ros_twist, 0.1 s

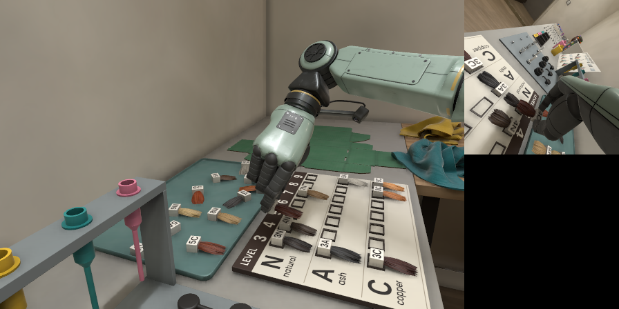R 462 273 886, 22 21 -95, -67 74 0, 10, tips 19 36 148, 21 77 150, 8 53 77, -14 51 68. Base. Camera -7 514 1149, 89 -32 -32, -35 -94 -3

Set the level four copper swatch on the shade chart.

twist: {linear: {x: -0.132, y: -0.200, z: -0.004}, angular: {x: -0.01, y: -0.01, z: 0.07}}
gripper: {position: 0.000}
thumb: {thumb_x: 0.000, thumb_y: 0.000, thumb_z: 0.000}
index: {index_x: 0.000, index_y: 0.000, index_z: 0.000}
middle: {middle_x: 0.000, middle_y: 0.000, middle_z: 0.000}
ring: {ring_x: 0.000, ring_y: 0.000, ring_z: 0.000}
cmd_vel: {linear: {x: 0.000, y: 0.000}, angular: {z: 0.00}}
